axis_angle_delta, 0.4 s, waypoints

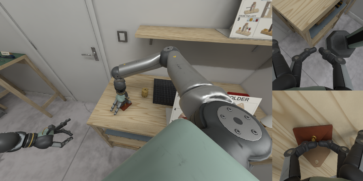R 523 -203 9, -1 0 -100, -22 98 1, 1, tips 0 -10 128, 23 103 129, 0 9 130, -23 102 130. L 482 182 48, -6 -63 -77, -99 11 -1, 5, tips 0 12 145, 23 -102 129, 0 -10 146, -23 -103 129. Base. Head -35 47. Camera 120 -45 632, 56 -39 -73, -57 -82 0

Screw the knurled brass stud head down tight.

right position: 0.0 0.0 0.1; rotation: -0.51 -0.33 -0.79 0.1; gripper: 1.8; thumb: 0.0 -1.0 0.2; index: 0.0 0.0 0.1; middle: 0.0 1.0 0.1; ring: 0.0 0.0 -0.1
left position: 0.0 0.0 0.0; gripper: 0.5; thumb: 0.0 0.0 0.0; index: 0.0 -0.1 0.0; middle: 0.0 0.0 0.0; ring: 0.0 0.0 0.0
base: 0.0 0.0 0.0
